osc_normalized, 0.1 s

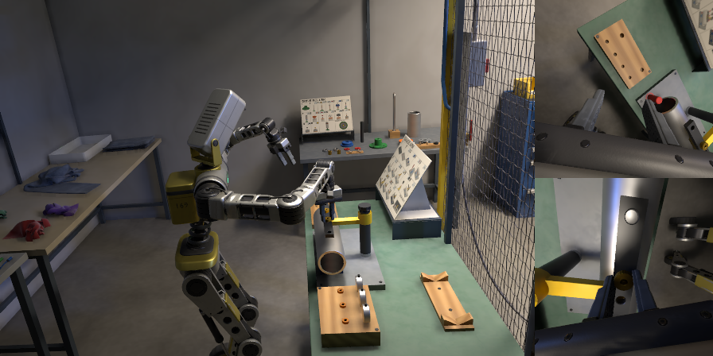R 483 -108 1006, 0 0 -100, -98 -21 0, 26. L 392 340 1099, 41 0 -91, 55 -80 25, 56. Base. Camera 202 -1639 1775, 4 94 -35, 99 -8 -10

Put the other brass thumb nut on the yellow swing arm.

[0.001, 0.002, 0.008, -0.004, -0.002, -0.165, 0.77, 0.000, 0.000, 0.000, 0.000, 0.000, 0.000, -0.02, 0.000, 0.000, 0.000]
